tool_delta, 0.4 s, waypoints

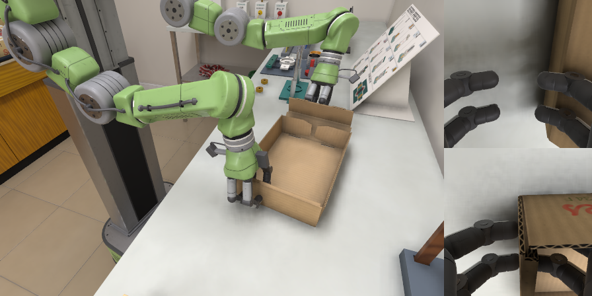R 56 458 390, 20 97 -11, 51 -1 86, 5, tips 19 -5 127, 18 16 128, -18 16 128, -18 -5 129. L 269 422 689, -20 92 -34, -46 -39 -80, 33, tips 19 24 131, 18 -25 131, -18 -25 130, -18 25 130. Base. Camera 1319, -2 62 78, 100 3 0

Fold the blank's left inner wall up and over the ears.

R500501500500500500495t500507495i500485491m500482489r500522483 L531553506497500500501t499501500i500500500m500500500r500500500 B500500500
